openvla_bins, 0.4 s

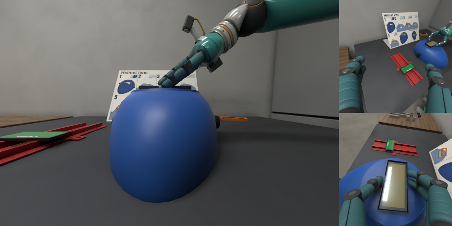R -6 -70 269, -78 62 6, -11 -23 97, 53, tips 0 -36 146, 12 34 146, -12 35 147. L -451 -190 141, 50 38 78, 84 3 -55, 126, tips 0 75 145, 12 -74 147, -12 -74 147. Base. Head -10 5. Camera 87, 0 -100 -9

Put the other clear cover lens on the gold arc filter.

130 114 129 128 132 128 148 128 116 127 128 138 128 128 138 128 128 128 128 128 128 128 255 128 128 128 128 128 128 128 128 128 128 128 128 128 128
